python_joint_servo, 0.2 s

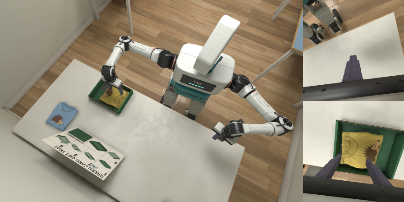R joints 121 104 -105 112 -89 106 17, 295 -511 121, 1 3 -100, -12 -99 -3, 84. L joints 99 53 -78 117 -76 105 -136, 381 222 182, 0 0 -100, 37 93 0, 0. Torso joints 281. Base. Camera 679 -119 1196, -35 -11 -93, -36 93 3
right.servo_j([2.115, 1.809, -1.832, 1.962, -1.554, 1.852, 0.297])
right.gripper.move(0.084)
left.servo_j([1.733, 0.931, -1.365, 2.045, -1.324, 1.826, -2.368])
left.gripper.move(0.000)
torso.move(0.281)
base.move(0.000, 0.000, 0.000)

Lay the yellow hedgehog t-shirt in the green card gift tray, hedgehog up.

right.servo_j([2.092, 1.815, -1.730, 1.922, -1.552, 1.940, 0.244])
right.gripper.move(0.101)
